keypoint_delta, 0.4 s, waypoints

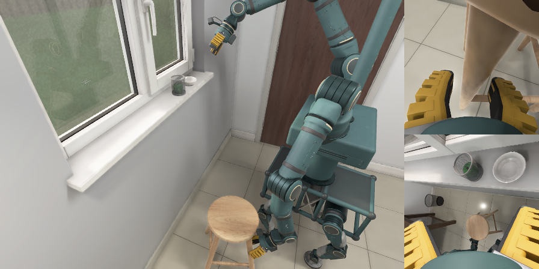R 46 267 1027, -56 76 -32, 8 44 90, 87. L 239 1073 552, -73 68 0, 15 16 98, 48. Camera 1336, 0 58 82, 100 0 0

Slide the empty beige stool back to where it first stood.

R500500500499500500502500500 L492505500501501495502502504
